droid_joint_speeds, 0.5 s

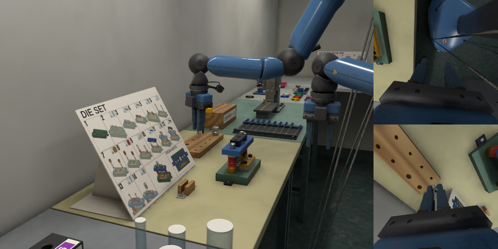R joints -11 20 75 0 -95 -36, 554 -127 116, 1 0 -100, -72 69 0, 12. L joints -51 -31 130 0 -99 125, 183 87 132, 0 0 -100, -96 29 0, 44. Torso joints 807. Base. Camera 440 1158 450, 12 -96 -25, -99 -12 0

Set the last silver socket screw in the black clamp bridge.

[-0.32, -0.16, 0.46, 0.00, -0.30, -1.64, 1.00, 0.00, 0.00, 0.00, 0.00, 0.00, 0.00, 0.53, 0.000, 0.000, 0.000, 0.000]
